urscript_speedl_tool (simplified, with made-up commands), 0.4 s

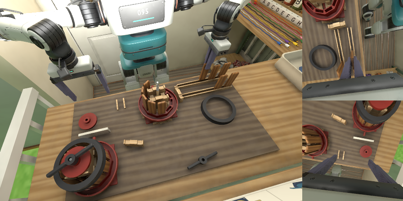R -276 445 328, 0 100 0, -97 0 -26, 128. L 267 513 536, 0 100 -1, -23 1 97, 10. Base. Camera 664, -4 84 54, 100 5 0

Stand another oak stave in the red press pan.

right: speedl(in_tool([0.000, 0.000, 0.000, 0.00, 0.00, 0.00]), a=5)
right: rq_move(0)
left: speedl(in_tool([0.168, -0.016, -0.160, 0.00, 0.00, 0.00]), a=5)
left: rq_move(255)
set_base([0.000, 0.000, 0.000])
